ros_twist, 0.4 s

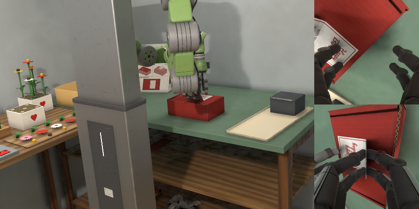R 410 -12 103, 50 -1 -86, -86 0 -50, 0, tips 18 -5 146, 18 4 146, -18 3 146, -18 -6 145. L 522 27 98, -8 -7 -99, 76 64 -11, 90, tips 18 53 147, 18 -53 147, -18 -53 147, -18 53 147. Base. Camera -1084 -1077 629, 72 63 -29, 63 -77 -9

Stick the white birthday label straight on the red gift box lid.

right_twist: {linear: {x: 0.000, y: 0.000, z: 0.000}, angular: {x: 0.00, y: 0.00, z: 0.00}}
right_gripper: {position: 0.001}
right_thumb: {thumb_x: 0.000, thumb_y: -0.057, thumb_z: 0.039}
right_index: {index_x: 0.000, index_y: 0.083, index_z: 0.064}
right_middle: {middle_x: 0.000, middle_y: 0.080, middle_z: 0.063}
right_ring: {ring_x: 0.000, ring_y: -0.076, ring_z: 0.056}
left_twist: {linear: {x: 0.002, y: 0.000, z: -0.028}, angular: {x: 0.00, y: 0.00, z: 0.00}}
left_gripper: {position: 0.090}
left_thumb: {thumb_x: 0.000, thumb_y: 0.000, thumb_z: 0.000}
left_index: {index_x: 0.000, index_y: 0.000, index_z: 0.000}
left_middle: {middle_x: 0.000, middle_y: 0.000, middle_z: 0.000}
left_ring: {ring_x: 0.000, ring_y: 0.000, ring_z: 0.000}
cmd_vel: {linear: {x: 0.000, y: 0.000}, angular: {z: 0.000}}
